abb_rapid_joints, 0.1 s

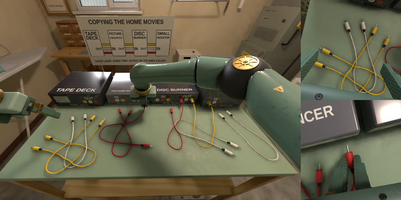R joints 109 -3 -115 62 118 -78 88, 607 31 46, 26 -1 -97, 0 -100 1, 12. L joints 136 88 -110 134 -127 98 -164, 426 366 171, 43 -1 -90, -1 -100 1, 110. Torso joints 270. Base. Head 0 41. Camera 178 0 453, 75 0 -66, 0 -100 0
T_ROB_R: MoveAbsJ [109.2,-3.4,-114.7,62.3,117.8,-77.9,87.8], vmax, fine, tool0;
T_ROB_R: g_MoveTo 11.7;
T_ROB_L: MoveAbsJ [135.9,88.3,-110.3,134.0,-126.8,98.4,-164.3], vmax, fine, tool0;
T_ROB_L: g_MoveTo 110.0;
Set_torso [270.4];
Set_base [0.0,0.0,0.0];
Set_head [0.0,41.4];

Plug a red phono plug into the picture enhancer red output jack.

T_ROB_R: MoveAbsJ [108.3,-3.9,-114.0,59.8,118.5,-78.6,85.1], vmax, fine, tool0;
T_ROB_R: g_MoveTo 0.0;
Set_base [0.2,0.0,0.0];
